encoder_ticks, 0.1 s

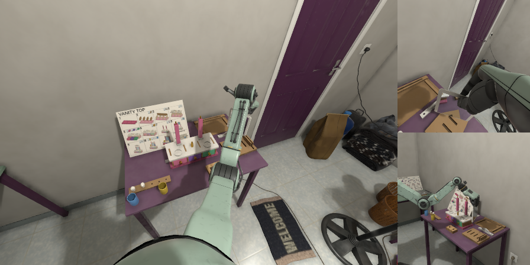R joints 43 51 81 -9 -90 33, 648 -528 293, 27 3 -96, 27 -96 5, 0, tips 20 47 148, 22 67 150, 8 54 76, -13 52 67. Torso joints 580. Base. Head -23 43. Camera 106 -33 805, 67 -29 -69, -40 -92 0
2535,2624,2967,1949,1027,2429,0,20,47,148,22,67,150,8,54,76,-13,52,67,580,0,0,2048,1781,2543

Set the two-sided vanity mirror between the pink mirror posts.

2526,2622,3030,2016,967,2352,0,21,58,144,24,56,146,8,54,76,-13,52,67,580,0,0,2048,1781,2544
